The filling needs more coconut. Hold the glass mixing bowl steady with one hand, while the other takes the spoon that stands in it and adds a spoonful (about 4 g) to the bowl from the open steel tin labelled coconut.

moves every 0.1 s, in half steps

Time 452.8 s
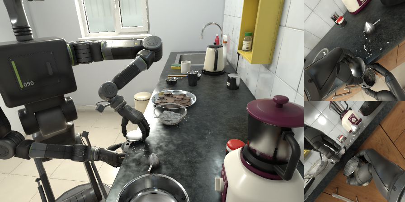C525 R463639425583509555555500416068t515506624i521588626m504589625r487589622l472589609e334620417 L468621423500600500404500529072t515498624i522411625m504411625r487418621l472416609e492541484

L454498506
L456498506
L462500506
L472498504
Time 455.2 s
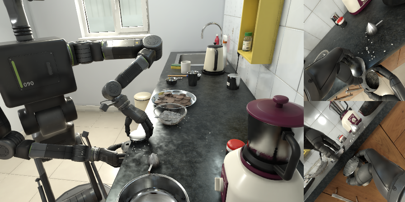C525 R463639425583509555555500416068t515506624i521588626m504589625r487589622l472589609e334620417 L473620423499600500405500530072t515498624i522411625m504411625r487418621l472416609e492541488

L482502502
L468498505500500500500
L456498506
L450498505
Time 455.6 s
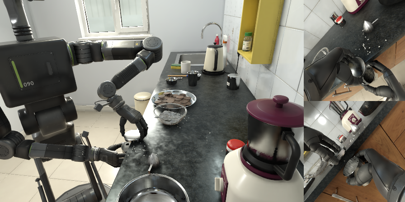C525 R463639425583509555555500416068t515506624i521588626m504589625r487589622l472589609e334620417 L466620424499600500405499530072t515498624i522411625m504411625r487418621l472416609e492542485

L450498505e498508464
Rt501522499 L458498505e497504466
L468498505500498500500
L484492500500494500500
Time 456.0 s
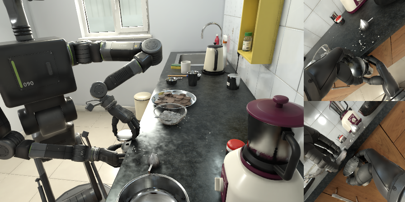C525 R463639425583509555555500416068t515506624i521588626m504589625r487589622l472589609e334620417 L459620425499600500404499530072t515498624i522411625m504411625r487418621l472416609e492543478

L500486492500492500500
R498498492 L523488473500490500500
R497498484 L542494456502488500500
R494498473 L556498439502488500500
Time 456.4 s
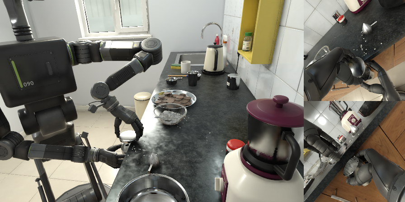C525 R463639423583509555555500416068t515506624i521588626m504589625r487589622l472589609e334620416 L464619419499600500402499521072t515498624i522411625m504411625r487418621l472416609e492542476

R492498465 L566498428500488500500
R490498455 L569498423500488500500
R491498451 L568498426500488500500
R488498447e494490444 L559496434500490500500
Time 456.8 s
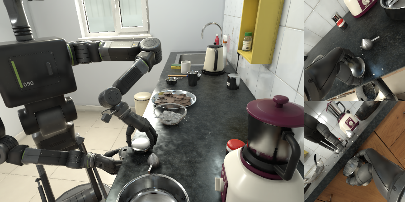C525 R461639414583509555555500416068t515506624i521588625m504589625r487589622l472589609e332620408 L479619404499600501401498513072t515498624i522411625m504411625r487418621l472416609e491541471

R489498449 L548498447500492500500
R490498453 L524504470500494498500
R491498459 L502510491500496498500
R494496471 L487508505
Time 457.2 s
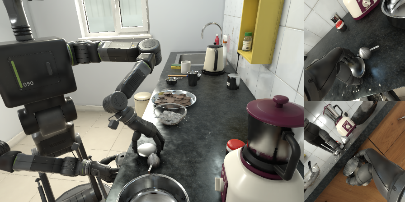C525 R460639404583509555555500416068t515506624i521588625m504589625r487589622l472589609e331617398 L483620398499600501400499509072t515498624i522411625m504411625r487418621l472416609e490541466

R494496483 L475500508498502498500
L459498509498506500500
L447498512500508500500e498498490
R498498500 L451498509500510500500e497494488
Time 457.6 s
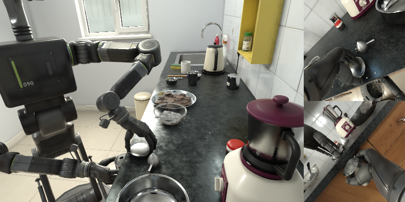C525 R459639403583509555555500416068t515506624i521588625m504589625r487589622l472589609e331616395 L475621400499600500401499513072t515498624i522411625m504411625r487418621l472416609e490542465

L462496506500512500500
L480490502500512500500
L494486499500512500500
L502488498500512500500
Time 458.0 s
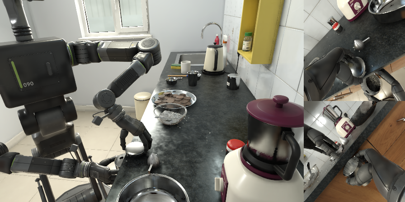C525 R459639403583509555555500416068t515506624i521588625m504589625r487589622l472589609e331617396 L472619400499600500402499522072t515498624i522411625m504411625r487418621l472416609e490540465

L503494497500512500500
hold
L498496498
hold
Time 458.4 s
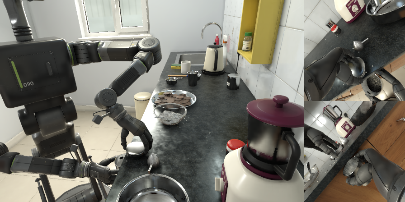C525 R459639403583509555555500416068t515506624i521588625m504589625r487589622l472589609e331617396 L472619400499600500403499526072t515498624i522411625m504411625r487418621l472416609e490540466

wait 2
L498498500
L496502501500502500500
L494510501500506498500
L490510502500510498500
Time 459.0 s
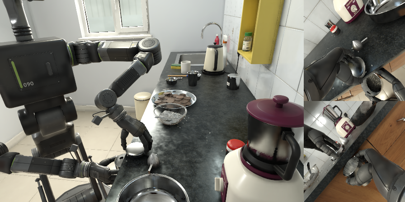C525 R459639403583509555555500416068t515506624i521588625m504589625r487589622l472589609e331617396 L472620400499600500404499529072t515498624i522411625m504411625r487418621l472416609e490540466

L484506503500510500500
L476500503500508500500
L464498506500506500500
L457498507
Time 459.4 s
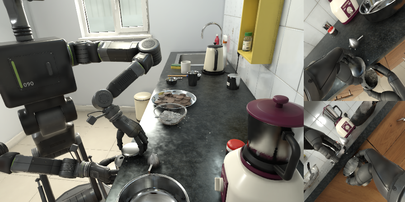C525 R459639403583509555555500416068t515506624i521588625m504589625r487589622l472589609e331617396 L467621401499600500406499534072t515498624i522411625m504411625r487418621l472416609e490541465

L455498508
L455498508
L455498508
L458498505
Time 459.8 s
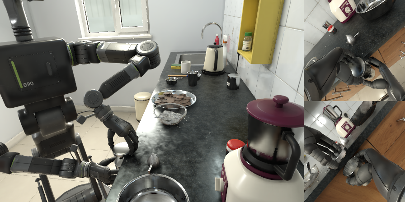C525 R459639403583509555555500416068t515506624i521588625m504589625r487589622l472589609e331617396 L458621402499600500406499534072t515498624i522411625m504411625r487418621l472416609e488543460

L464498504
L478494503
L494488501
L514486497
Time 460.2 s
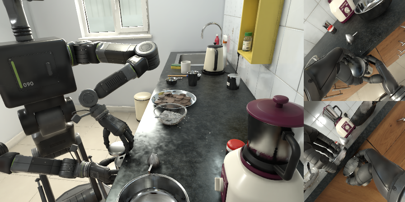C525 R459639402583509555555500416068t515506624i521588625m504589625r487589622l472589609e331617396 L455619403499600500406499534072t515498624i522411625m504411625r487418621l472416609e487543458

L531490493
L545496490
L557498490
L557498490
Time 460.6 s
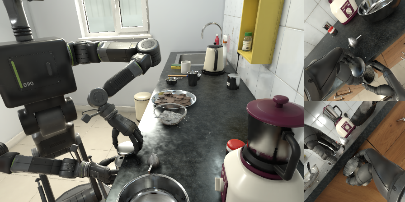C525 R459639403583509555555500416068t515506624i521588626m504589625r487589622l472589609e331617396 L463619401499600500406499534072t515498624i522411625m504411625r487418621l472416609e489541463

L551496489
L533500493
L509508496
L494510499
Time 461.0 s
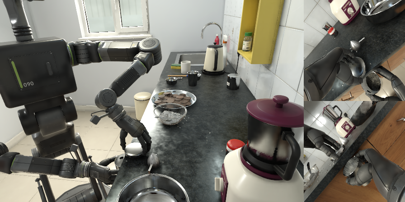C525 R459639403583509555555500416068t515506624i521588625m504589625r487589622l472589609e331617396 L471620399499600500406499534072t515498624i522411625m504411625r487418621l472416609e490541467

L486504501
L479498505
L467498507
Rt502522499 L459498507
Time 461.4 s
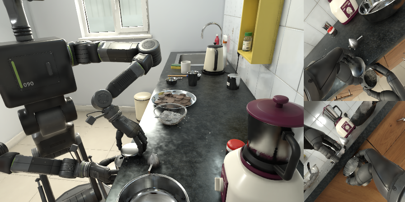C525 R459639403583509555555500416068t515506624i521588625m504589625r487589622l472589609e331617396 L466621400499600500406499534072t515498624i522411625m504411625r487418621l472416609e490542465

L455498508
L455498508
L457498507
L461498507
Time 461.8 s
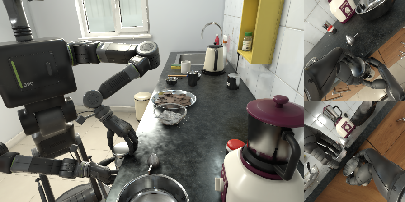C525 R459639403583509555555500416068t516506625i521588625m504589625r487589622l472589609e331617396 L457621402499600500406499534072t515498624i522411625m504411625r487418621l472416609e488543460

L466498505
L480494502
L494488501
L521486502
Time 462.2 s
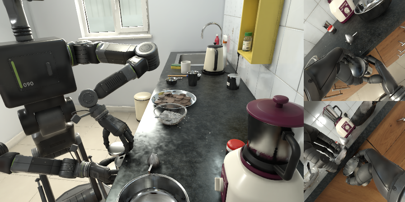C525 R459639402583509555555500416068t516506625i521588625m504589625r487589622l472589609e331617396 L455619402499600500406499534072t515498624i522411625m504411625r487418621l472416609e487544458

L550490503
L577496506500500498500e519478559
L597498505
L606498505500500498500
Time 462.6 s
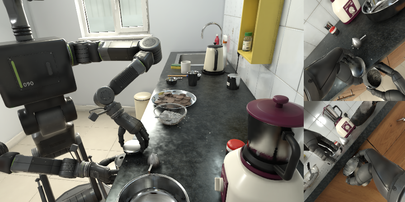C525 R459639403583509555555500416068t516506625i521588625m504589625r487589622l472589609e331617395 L472619403500600500406500534072t515498624i522411625m504411625r487418621l472416609e491540469

L610498507499500496500
Rt500522498r501496500 L600496507
L589496505
L560496503
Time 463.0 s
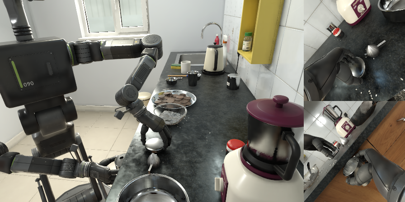C525 R459639403583509555555500416068t516506624i521588625m504589625r488589622l472589609e331617395 L493619405501600500406501534072t515498624i522411625m504411625r487418621l472416609e492539481

L527496502500500498500
hold
L496498499
hold
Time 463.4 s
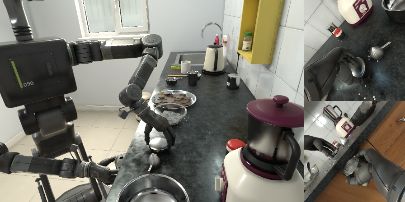C525 R459639403583509555555500416068t516506624i521588625m504589625r488589622l472589609e331617395 L495619405502600499406502534072t515498624i522411625m504411625r487418621l472416609e492539483

hold
hold
hold
hold
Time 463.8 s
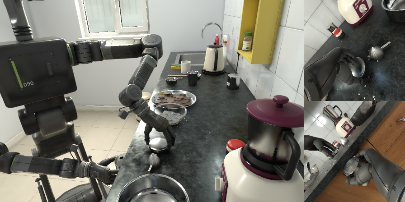C525 R459639403583509555555500416068t516506624i521588625m504589625r488589622l472589609e331617395 L495619405502600499406502534072t515498624i522411625m504411625r487418621l472416609e492539482

hold
hold
hold
hold
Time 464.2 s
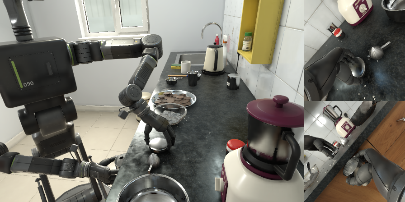C525 R459639403583509555555500416068t516506624i521588625m504589625r488589622l472589609e331617395 L494619405502600499406502534072t515498624i522411625m504411625r487418621l472416609e492539482

R497498495 L478496495500486500500
R495498489 L457496489500472500500
R494496481 L439498483500464500500
R492496473 L432498478500464502500e487504423
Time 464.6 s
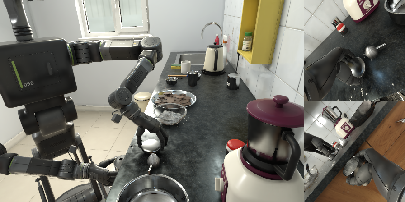C525 R459639400583509555555500416068t516506624i521588625m504589625r488589622l472589609e331616393 L486619402501600499401501515072t515498624i522411625m504411625r487418621l472416609e492540474

R493498469 L430498470500468502500
R493498469 L435496465500472502500
R494498471 L438498460502482502500
R492498473 L441498456
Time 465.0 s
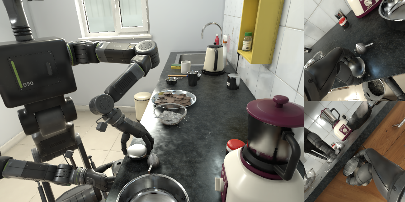C525 R458639393583509555555500416068t516506624i521588625m504589625r488589622l472589609e331613387 L472619394500600500400500498072t515498624i522411625m504411625r487418621l472416609e487542457

R493498479 L448498458500504500500
R495496487 L459498464498512500500
R497498495 L473504479500516500500
L485508495500516500500
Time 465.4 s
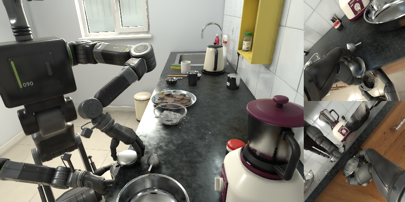C525 R457639391583509555555500416068t516506624i521588625m504589625r488589622l472589609e331612384 L465620388500600500400500506072t515498624i522411625m504411625r487418621l472416609e483543449

L488508503500514502500
L487502505498512500500
L479498505498512500500
L466496505500512500500
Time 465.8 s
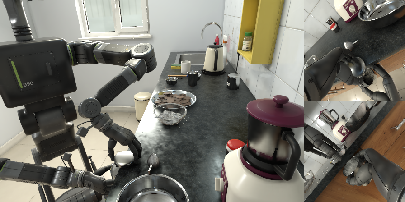C525 R457639391583509555555500416068t516506624i521588625m504589625r488589622l472589609e331612384 L462621389499600500401499515072t515498624i522411625m504411625r487418621l472416609e484543449

L462498504500512500500
L461498507500512500500
L467498507500512500500
R498496500t499522498 L475496506500512500500
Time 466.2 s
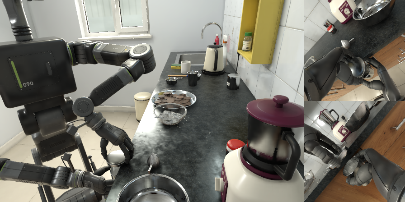C525 R457639391583509555555500416068t516506624i521588625m504589625r488589622l472589609e331612384 L455621390499600500403499524072t515498624i522411625m504411625r487418621l472416609e483543447

L489490506500512500500
L500486510500512500500
R499498506 L514488517500512500500
R499498515 L522492524498512500500
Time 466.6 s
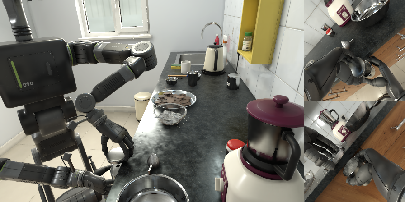C525 R457639391583509555555500416068t514506624i521588626m504589625r488590622l472589609e331612385 L456619392499600500405499532072t515498624i522411625m504411625r487418621l472416609e484542451

R502498526 L530496532498510500500
R504498536 L535498537500508500500
R507496543 L537498537500506500500
R506496546 L537498537500504500500
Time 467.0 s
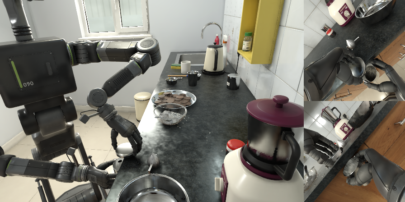C525 R459639399583509555555500416068t514506624i521588626m504589625r488590622l472589609e331615391 L464619400499600499407499538072t515498624i522411625m504411625r487418621l472416609e489540462

R506498548t501522499r500497500 L535498537
R504498548 L535498539
R506496544 L532496534
R504498536 L524498527
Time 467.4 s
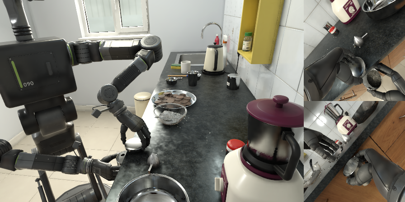C525 R460639407583509555555500416068t514506624i521588626m504589625r488590622l472589609e332618400 L470619407499600499407499538072t515498624i522411625m504411625r487418621l472416609e492539474

R503496522 L513498513
L503498503
Rt502522498
hold
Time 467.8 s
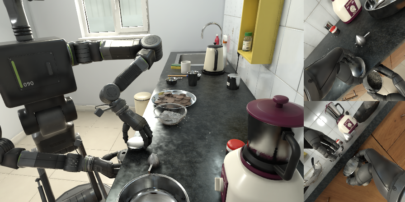C525 R461639410583509555555500416068t515506624i521588625m504589625r488590622l472589609e332619403 L472619408499600499407499538072t515498624i522411625m504411625r487418621l472416609e492539477

hold
R499498506 L496504501
R499498513 L495508503502502500500
L488506503
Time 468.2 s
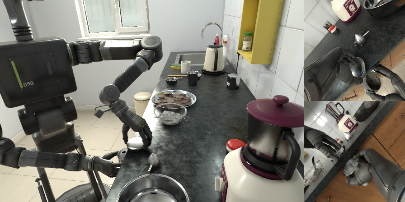C525 R461639412583509555555500416068t515506624i521588625m504589625r488590622l472589609e332619404 L472620409499600500408499538072t515498624i522411625m504411625r487418621l472416609e492540476

R498498502 L480502502
L464498504e498498480
L452498506
L446498508
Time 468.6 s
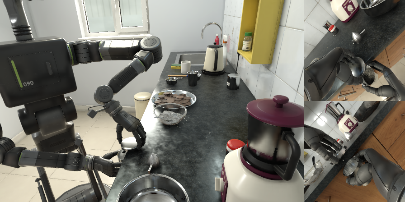C525 R461639412583509555555500416068t515506624i521588625m504589625r488590622l472589609e332618404 L466620410499600500408499539072t515498624i522411625m504411625r487418621l472416609e491540472

L447500510
L455498508
L464496506
L484492503
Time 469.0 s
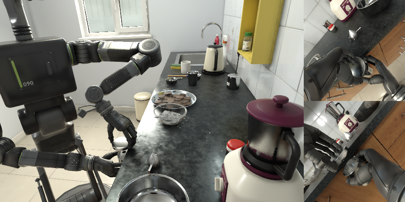C525 R461639412583509555555500416068t515506624i521588625m504589625r488590622l472589609e332618404 L456620411499600500408499539072t515498624i522411625m504411625r487418621l472416609e490542466

L504486501
R498498502 L535488501
R499498506 L560494501
R501498512 L580498503
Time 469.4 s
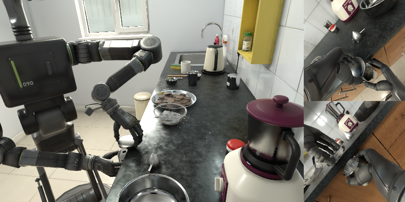C525 R461639413583509555555500416068t515506624i521588625m504589625r488590622l472589609e332619404 L465619412499600500408499539072t515498624i522411625m504411625r487418621l472416609e491540473

R501496516 L591496503
R502496520 L586496502
R500498520 L572498501
R500498518 L537506502
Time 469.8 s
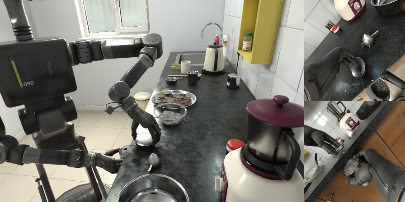C525 R462639417583509555555500416068t515506624i521588625m504589625r488590622l472589609e333619408 L482619412499600500408499539072t515498624i522411625m504411625r487418621l472416609e492538485

R500498516 L507510503
R501498514 L488506503
R500498510 L482502504
L471498508e500496492
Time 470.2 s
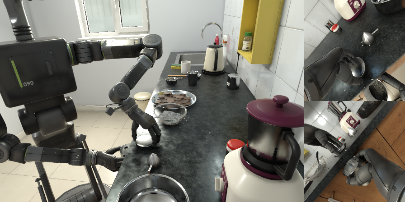C525 R462639419583509555555500416068t515506624i521588625m504589625r488590622l472589609e333619411 L481620413499600500408499539072t515498624i522411625m504411625r487418621l472416609e492539486

L461498511
L455498512
L456498514
L464498512
